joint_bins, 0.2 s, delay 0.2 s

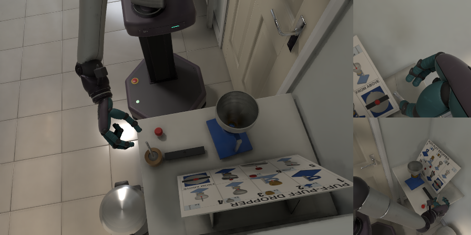R joints 26 31 -5 109 112 45 -67, 613 -115 1041, 50 71 -49, 82 -58 0, 33, tips 15 23 124, 23 71 126, 6 71 125, -10 40 66, -22 39 60. Torso joints 682. Base. Camera 909 5 1790, -40 2 -92, 18 98 -6

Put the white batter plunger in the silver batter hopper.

123 132 130 127 138 125 121 68 128 130 128 128 127 128 128 127 128 128 128 128 128 128 128 128 128 128 128
